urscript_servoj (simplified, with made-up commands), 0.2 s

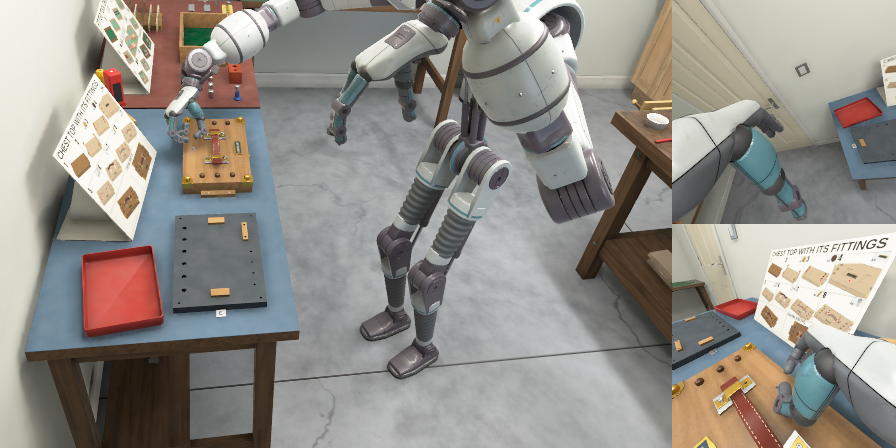R joints 47 66 -58 79 123 -37 -19, 667 -430 868, -9 57 -82, 99 17 1, 7, tips 24 38 133, 26 76 135, 8 54 92. L joints 79 55 -22 103 64 -109 25, 646 427 1415, 0 0 -100, -100 0 0, 119, tips 21 14 152, 30 -130 154, 6 -130 154. Torso joints 554. Base. Camera 1180 1110 1906, -45 -63 -64, -86 51 10
right: servoj([0.8232, 1.1475, -1.0078, 1.3843, 2.1429, -0.6394, -0.3373])
right: rq_move(241)
right: set_thumb([0.024, 0.038, 0.133])
right: set_index([0.026, 0.076, 0.135])
right: set_middle([0.008, 0.054, 0.092])
left: servoj([1.3717, 0.9661, -0.3826, 1.8051, 1.1116, -1.9043, 0.4325])
left: rq_move(0)
left: set_thumb([0.021, 0.014, 0.152])
left: set_index([0.030, -0.130, 0.154])
left: set_middle([0.006, -0.130, 0.154])
set_torso([0.554])
set_base([0.000, 0.000, 0.0000])

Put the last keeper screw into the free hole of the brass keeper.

right: servoj([0.8186, 1.1447, -1.0075, 1.3820, 2.1419, -0.6326, -0.3380])
right: rq_move(242)
right: set_thumb([0.024, 0.039, 0.133])
right: set_index([0.027, 0.078, 0.136])
set_base([0.000, 0.000, -0.0001])
